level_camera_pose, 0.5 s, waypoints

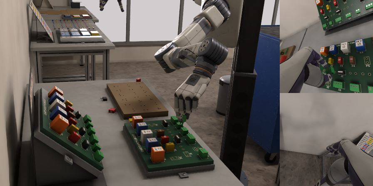R -144 227 1931, 0 100 0, -99 0 17, 96, tips 15 -12 123, 21 106 124, 4 106 125, -13 107 122, -28 104 102. L 153 437 988, 1 100 0, 69 -1 72, 4, tips 15 -34 124, 15 -62 125, 6 -45 63, -10 -43 56, -22 -42 51. Base. Camera 554, 1 35 94, 100 -4 0
R464557733500600500401500517096t500500500i500500500m500500500r500500500l500500500 L538609497501600500569499572004t500500500i500500500m500500500r500500500l500500500 B500500500

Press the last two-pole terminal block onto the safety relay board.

L549619486500600500596500528000t501486496i502514496
